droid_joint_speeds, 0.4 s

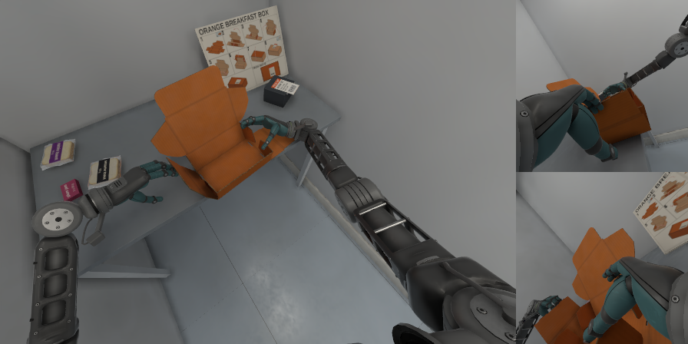R joints 43 20 -12 37 123 -82 -26, 644 -202 907, -29 96 -4, 92 29 28, 96, tips 14 -11 123, 21 105 124, 4 106 125, -13 106 122. L joints 24 32 -16 102 88 -64 -40, 549 126 936, 14 -52 -85, -40 75 -52, 77, tips 15 -1 124, 21 -92 126, 4 -93 126, -13 -93 122. Torso joints 288. Base. Camera 221 -27 1435, 45 -20 -87, -41 -91 0

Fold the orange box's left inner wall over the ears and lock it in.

[0.01, -0.01, 0.00, -0.03, 0.00, -0.01, -0.03, 0.32, 0.003, 0.040, 0.001, 0.000, -0.042, 0.001, 0.000, -0.043, 0.000, 0.004, 0.004, 0.000, 0.00, 0.00, 0.00, 0.00, 0.00, 0.00, 0.00, 0.20, 0.000, 0.000, 0.000, 0.000, 0.000, 0.000, 0.000, 0.000, 0.000, 0.000, 0.000, 0.000, 0.000, 0.000, 0.000, 0.000]
